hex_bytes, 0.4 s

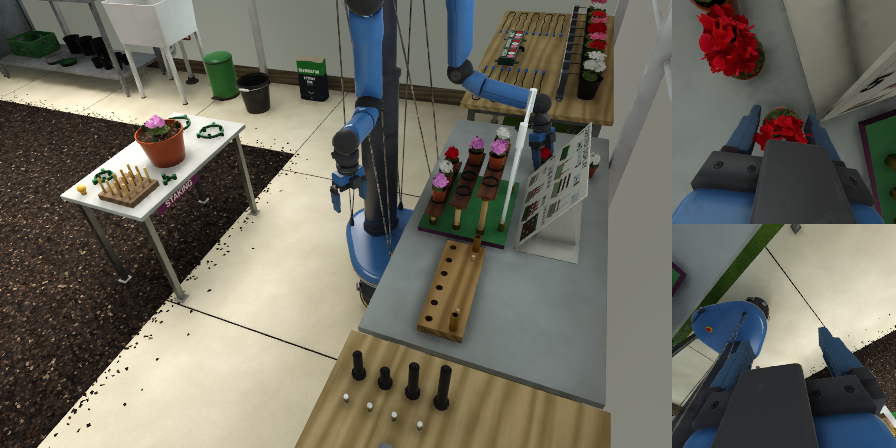R -26 931 1165, 0 100 0, -81 0 -59, 94. L 721 1046 1486, 17 96 -24, -81 -1 -59, 64. Base. Camera 1097, -5 66 75, 100 8 0

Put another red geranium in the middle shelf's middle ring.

8008008008008008000007BD8088D97FB7F97FF683800800800
